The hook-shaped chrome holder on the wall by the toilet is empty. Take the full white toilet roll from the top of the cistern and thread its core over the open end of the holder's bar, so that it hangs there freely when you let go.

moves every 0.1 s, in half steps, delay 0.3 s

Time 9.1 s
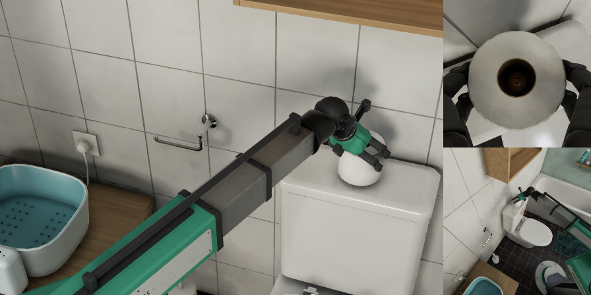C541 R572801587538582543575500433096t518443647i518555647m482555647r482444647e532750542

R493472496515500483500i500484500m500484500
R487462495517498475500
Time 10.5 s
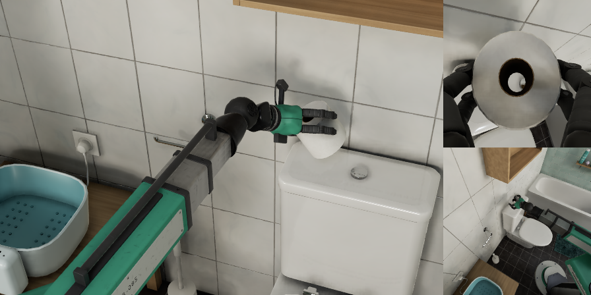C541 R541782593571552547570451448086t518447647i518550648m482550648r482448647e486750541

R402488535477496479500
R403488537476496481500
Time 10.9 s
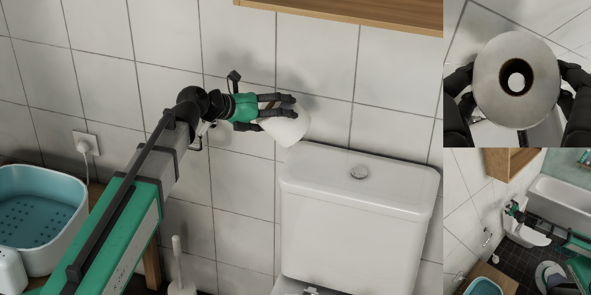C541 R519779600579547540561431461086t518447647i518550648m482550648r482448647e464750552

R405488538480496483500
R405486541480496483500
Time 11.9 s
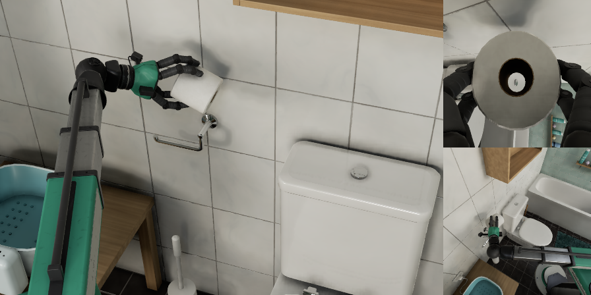C541 R463771624590534527535406499086t518447647i518550648m482550648r482448647e408750584

R411486551484500488500
R411486551484498488500
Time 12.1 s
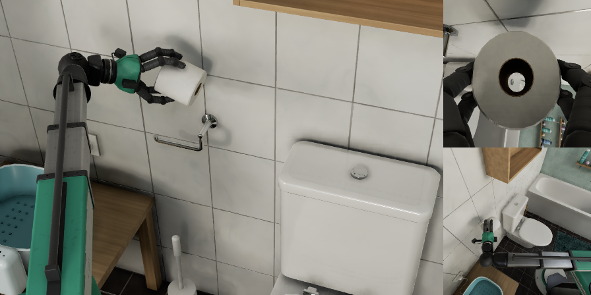C541 R456769628591532526532405504086t518447647i518550648m482550648r482448647e403750588

R413484553484498488500
R416484555486498489500
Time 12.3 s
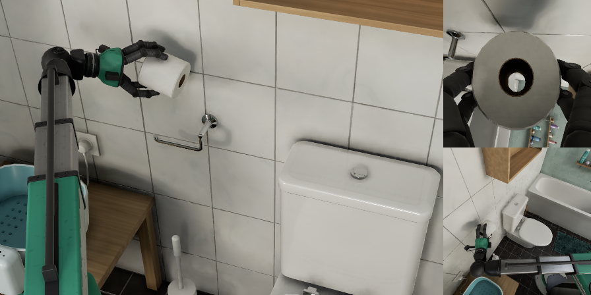C541 R446768634593529524527404511086t518447647i518550648m482550648r482448647e393750595

R419486557487498490500
R426486554487500490500
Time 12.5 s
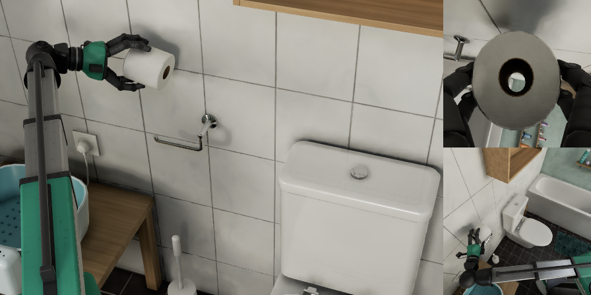C541 R435766640594526523523404517086t518447647i518550648m482550648r482448647e383750601

R445490544491500492500
R464494532493498496500
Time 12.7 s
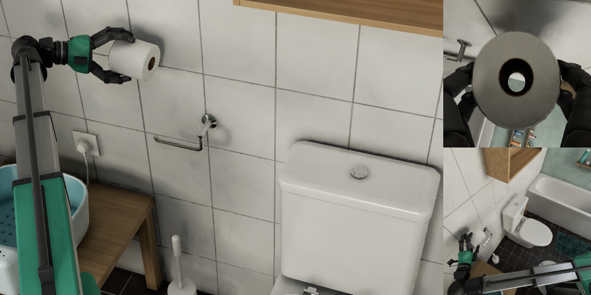C541 R426764646595523522518404523086t518447647i518550648m482550648r482448647e374750608

R485496514497500498500
R495498504
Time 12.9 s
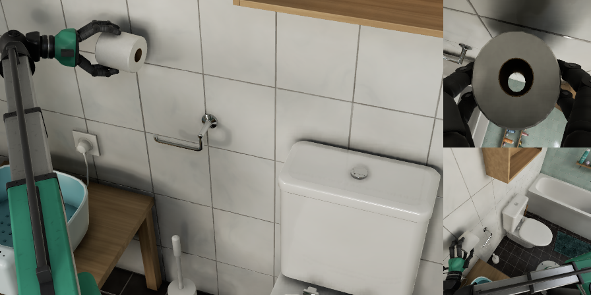C541 R416763653596520520514405529086t518447647i518550648m482550648r482448647e364750618

hold
hold
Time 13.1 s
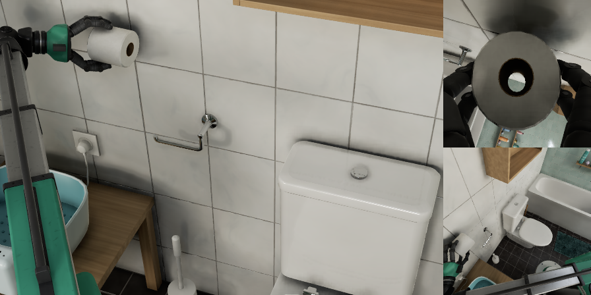C541 R413762656596519520513406531086t518447647i518550648m482550648r482448647e362750620

hold
hold
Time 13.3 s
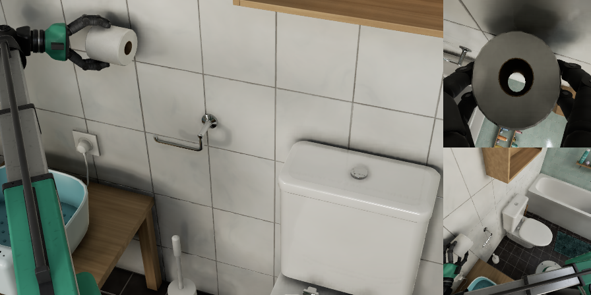C541 R413762657596519520512406531086t518447647i518550648m482550648r482448647e361750620

R500504500
R500512500e501512498
R500520500e501522498
R500528500e501530498
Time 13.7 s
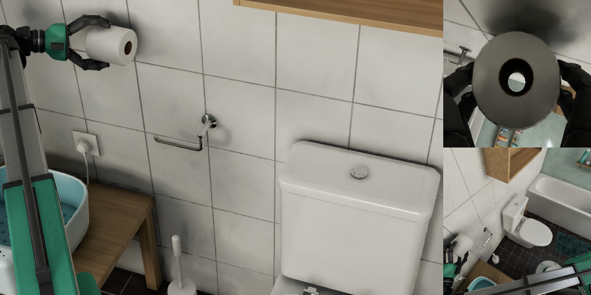C541 R413762656596519520513406531086t518447647i518550648m482550648r482448647e361750620

R500536500e501536498
R500542500e501540498
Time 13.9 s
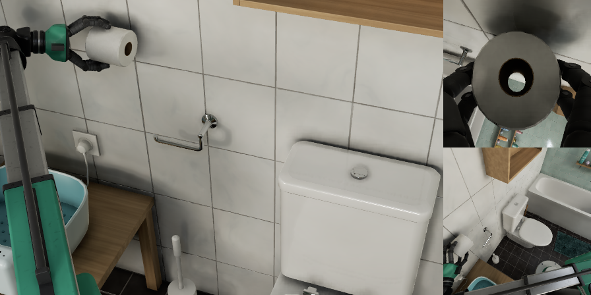C541 R413764656596519520513406531086t518447647i518550648m482550648r482448647e361753620

R500550500e501542498
R500552500e503542499
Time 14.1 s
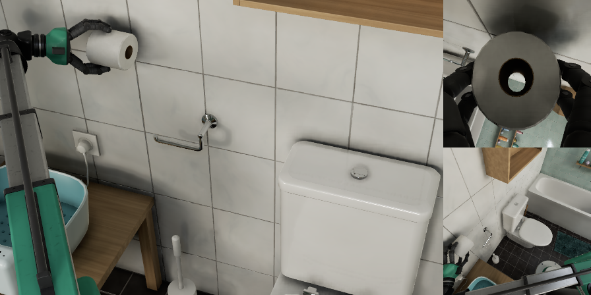C541 R413766656596519520513406531086t518447647i518550648m482550648r482448647e361754620

R500550500499500497500e501542498
R500548500e501542498
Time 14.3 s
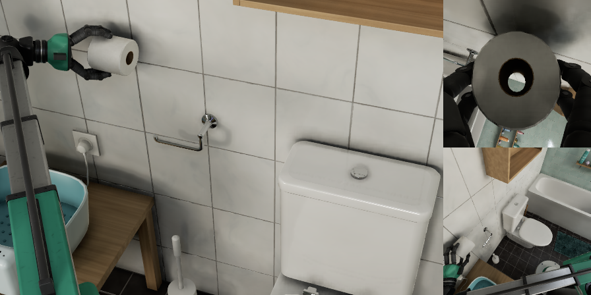C541 R413772656596520520513406531086t518447647i518550648m482550648r482448647e362761620

R500550500e501542498
R500548500e501542498
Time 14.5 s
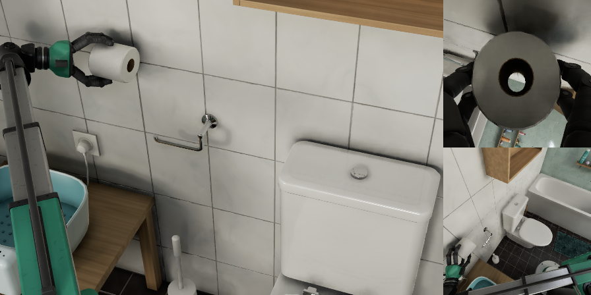C541 R413777656596521520514406531086t518447647i518550648m482550648r482448647e362764620

R500546500e501542498
R500546500e501542498
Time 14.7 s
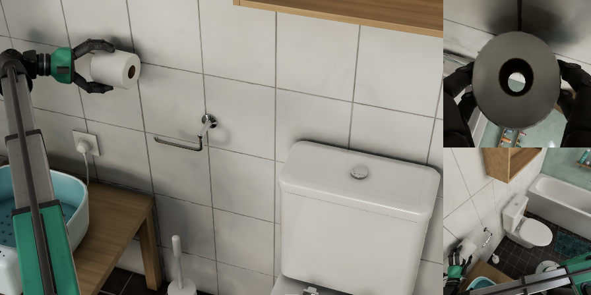C541 R413783656596521520514406531086t518447647i518550648m482550648r482448647e362771620

R500548500e501542498
R500548500e501542498
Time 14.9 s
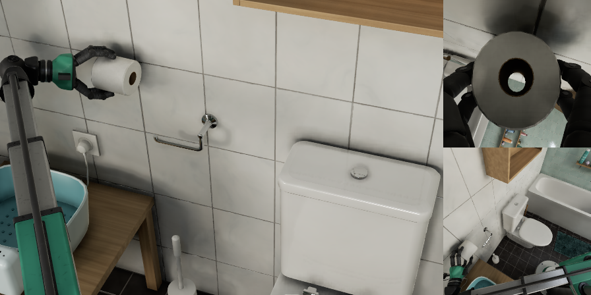C541 R413787656596521520514406531086t518447647i518550648m482550648r482448647e362774620

R500548500e501542498
R500548500e501542498
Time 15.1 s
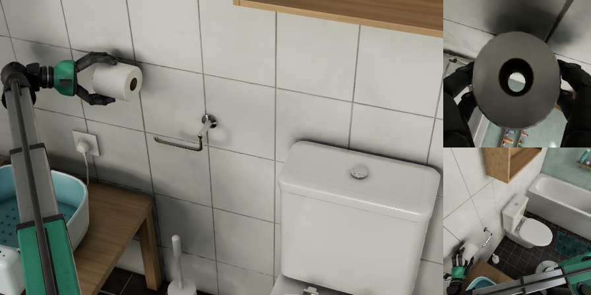C541 R413793657596521520514406531086t518447647i518550648m482550648r482448647e362781620

R500548500e501542498
R500546500e501542498
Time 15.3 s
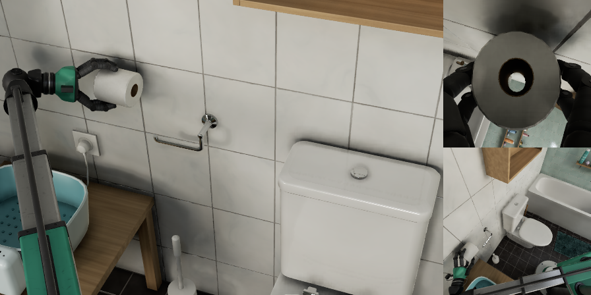C541 R413797657596521520514406531086t518447647i518550648m482550648r482448647e362784620

R500546500e501542498
R500548500e501542498
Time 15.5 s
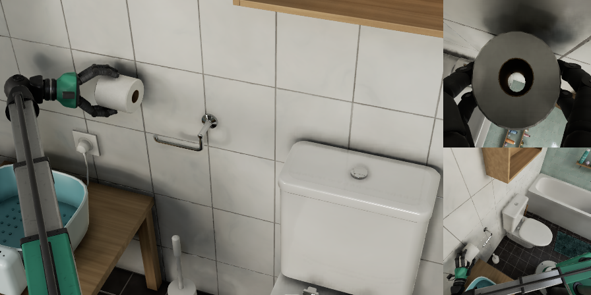C541 R413802657596521520514406531086t518447647i518550648m482550648r482448647e362789620

R500548500e501542498
R500548500e501542498
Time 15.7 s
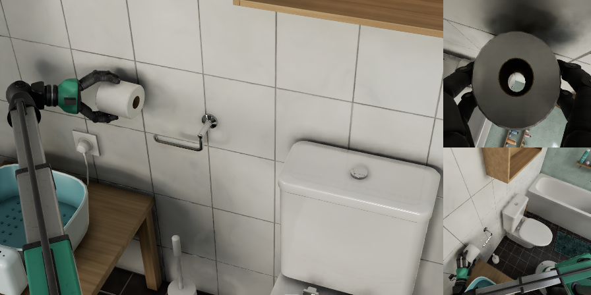C541 R413808657596521520514406531086t518447647i518550648m482550648r482448647e362796620

R501546498e501542498
R501548498e501542498
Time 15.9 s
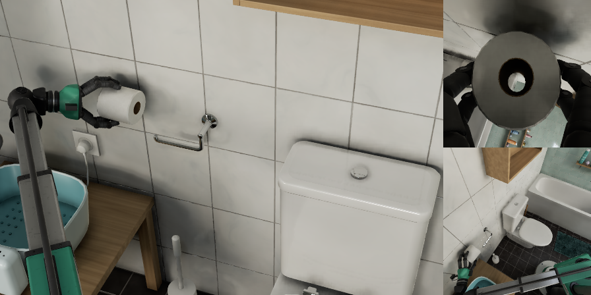C541 R413813657596521520514406531086t518447647i518550648m482550648r482448647e362801620

R500548500e501542498
R499546502e500542500
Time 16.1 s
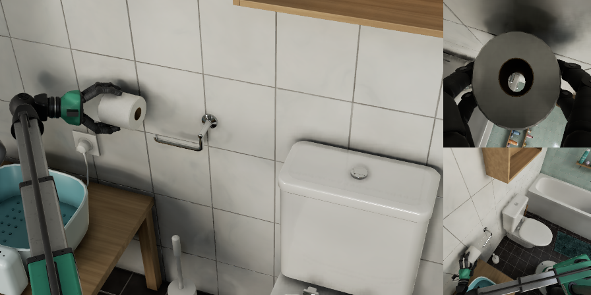C541 R413818657596521520514406531086t518447647i518550648m482550648r482448647e362806620

R500544500e498542499
R498542499e499542497
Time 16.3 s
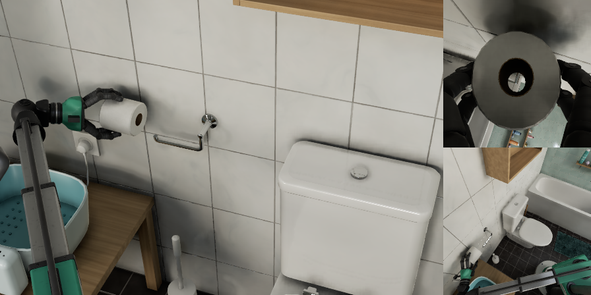C541 R413823656596521520514406531086t518447647i518550648m482550648r482448647e362811620

R500534500e499542497
R500524500e499530497
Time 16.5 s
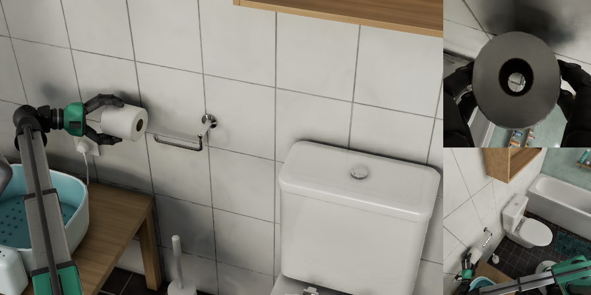C541 R413828657596520520514406531086t518447647i518550648m482550648r482448647e362816620

R500514500e501516498
R500506500e501506498
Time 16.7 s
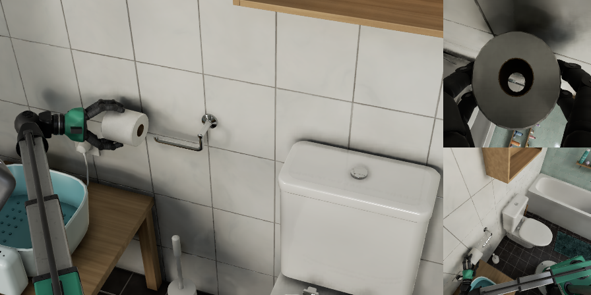C541 R413831656596520520513406531086t518447647i518550648m482550648r482448647e362819620

hold
hold
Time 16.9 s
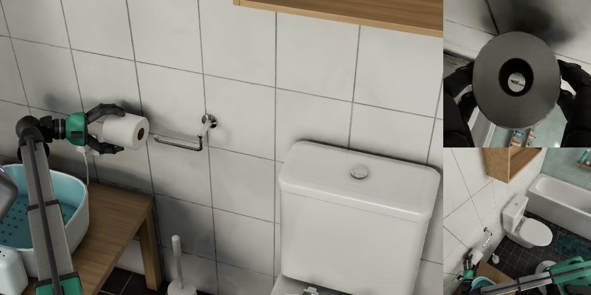C541 R413834657596519520512406531086t518447647i518550648m482550648r482448647e361823620

R510500495
R521502492497498501500
